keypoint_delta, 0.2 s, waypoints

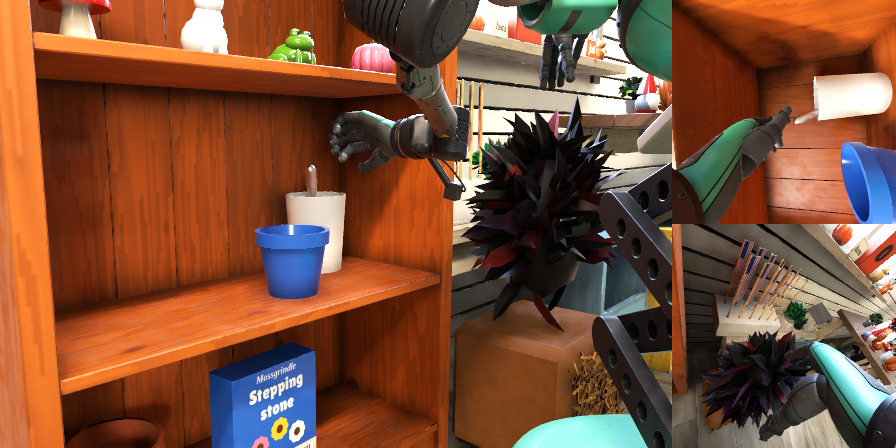R 409 -109 1080, 0 100 0, 1 0 100, 96, tips 15 -12 123, 21 106 124, 4 106 125, -13 107 122, -28 104 102. L -10 40 950, -91 38 14, 2 38 -92, 0, tips 64 -96 79, 23 -69 99, 5 -71 104, -12 -66 99, -31 -59 85. Camera 660, 0 15 99, 100 1 0

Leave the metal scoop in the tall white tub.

done
